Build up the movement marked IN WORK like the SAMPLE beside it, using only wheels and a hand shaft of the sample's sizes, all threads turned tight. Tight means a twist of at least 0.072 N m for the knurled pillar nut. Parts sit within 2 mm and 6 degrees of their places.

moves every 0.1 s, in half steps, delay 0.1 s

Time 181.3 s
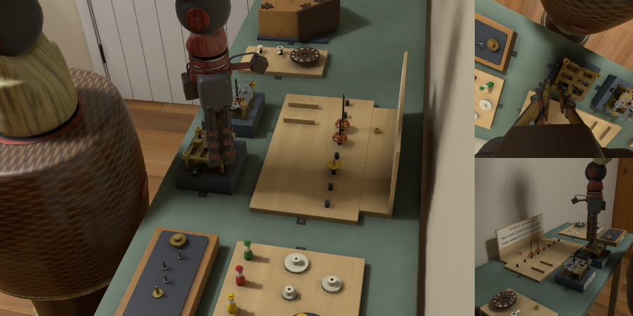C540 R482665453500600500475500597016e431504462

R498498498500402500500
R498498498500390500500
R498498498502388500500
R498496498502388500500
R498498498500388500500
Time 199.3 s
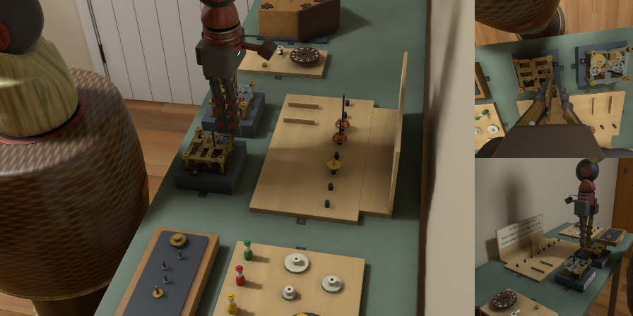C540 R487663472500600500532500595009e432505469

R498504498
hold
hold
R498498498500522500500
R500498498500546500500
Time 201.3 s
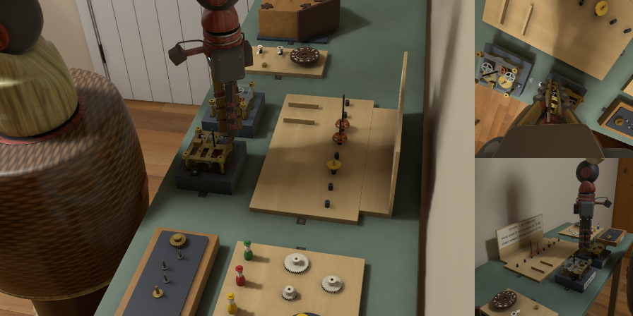C540 R487664471500600500514500401009e433505469

R498498498500614498500
R498498498500614500500
R498498498500614500500
R498498500500614500500
R498498500500608500500
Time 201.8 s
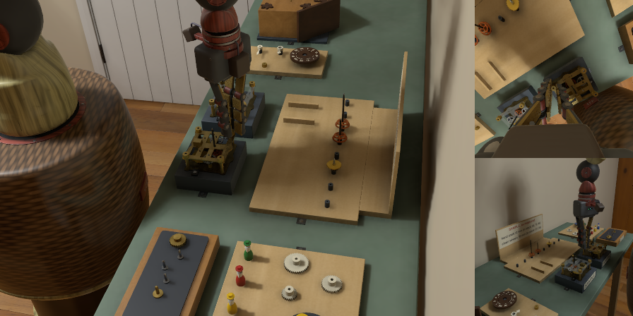C540 R486664471500600500424500435009e433505469

R498498498500584500500
R498498498500556498500
R498498498500542498500
R498498498500538500500
R498498498500538500500
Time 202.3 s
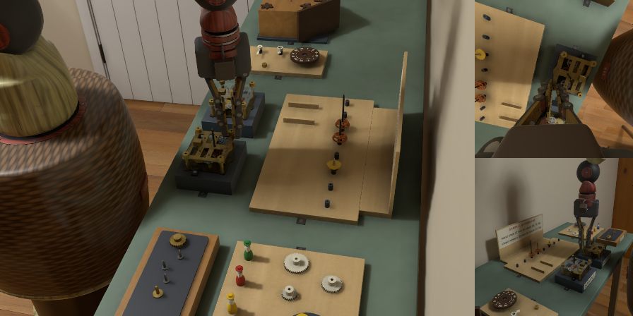C540 R486664471500600500400500493009e433505469

R498498498500542500500
R498498498500566500500
R498498500500594500500
R500498500500610500500
R500498500500610500507
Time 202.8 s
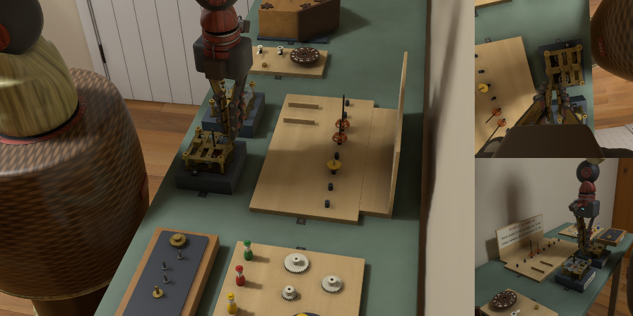C540 R486664471500600500408500538009e433505469

R500498498500590500500
R498498498500566500500
R498498498500536500500
R498498498500510500500
R498498498500480500500
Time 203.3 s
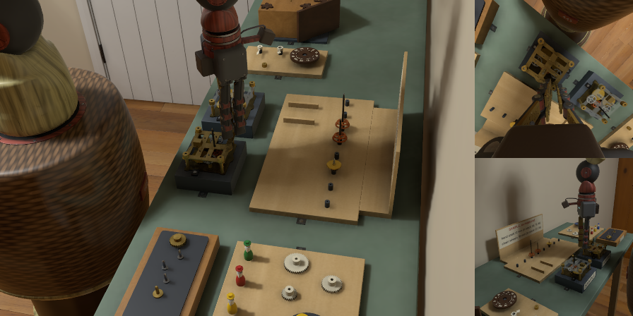C540 R487664472500600500462500593014e433505469

R497498496500456500500
R498498498500426498500
R498498498500402498500
R498496498500390500500
R498496498500388500500
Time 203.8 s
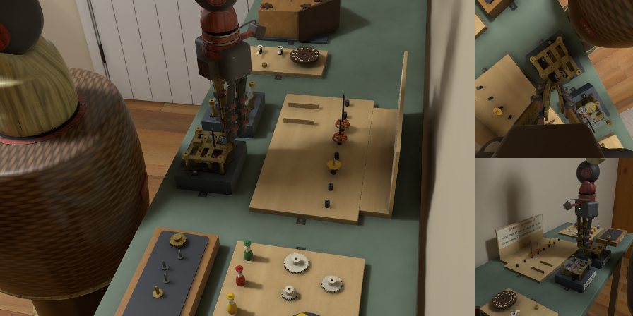C540 R486665472500600500424500565016e433505469

R497498496500388500500
R497498496500386500500
R497498496500388500500
R498496498500388500500
R498496498500388500500
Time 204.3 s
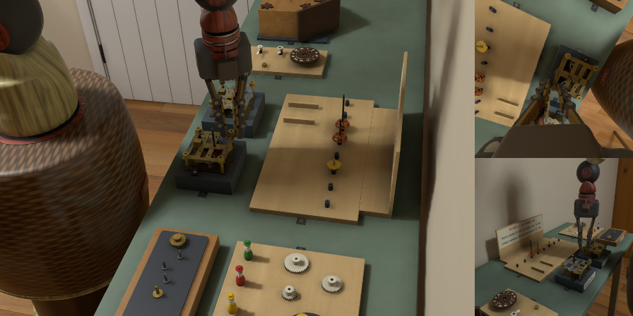C540 R486665471500600500402500482016e433505469

R500496498500386500500
R500498498500388500500
R500498498500388500500
R500498498500388502500
R500498498500388502500
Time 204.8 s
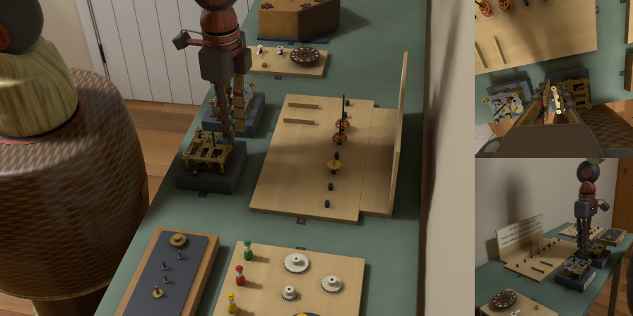C540 R487665471500600500469500405016e433505469

R500498498502388500500
R498496498502388500500
R498496498500388500500
R498496500500386500500
R498498500500386500500
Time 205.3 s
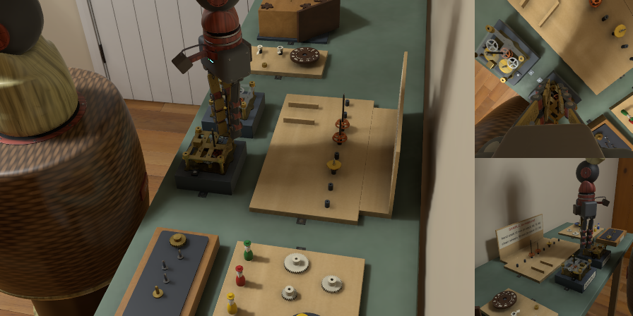C540 R487665471500600500554500416016e434505469

R498498498500388500500
R498498498500388500500
R498498500502392500491
R498498500502410500500
R498498498500434500500
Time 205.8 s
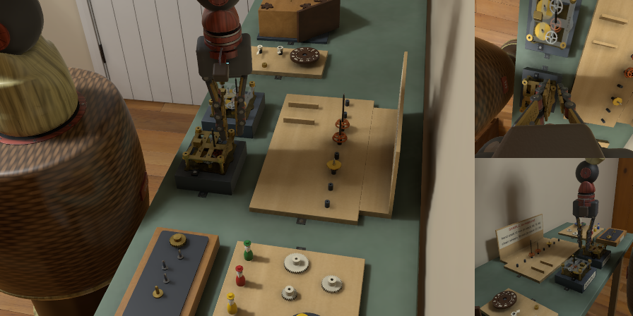C540 R487665471499600500600501499016e434505469

R498498498500464498500
hold
R498498498500498500500
hold
hold
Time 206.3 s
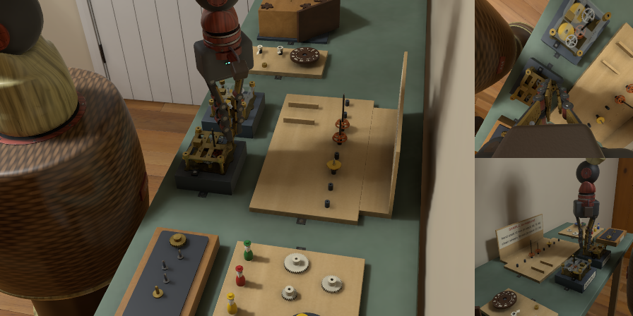C540 R487665471500600500592500538009e434505469

R498498498500522500500
R498498498500548500500
R498498498500576500500
R498498498500598500500
R498498498500610498500
